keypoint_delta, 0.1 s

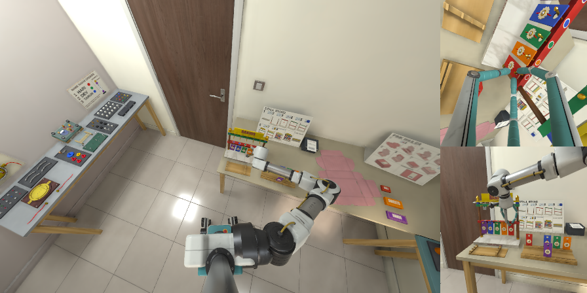R 289 1038 585, 14 86 49, 24 -51 83, 18, tips 0 -15 200, 14 8 200, -13 8 199. Base. Camera 1196, 0 85 53, 100 0 0

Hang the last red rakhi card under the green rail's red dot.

R498510498500501501500501501t500500500i500500500m500500500 B500500500
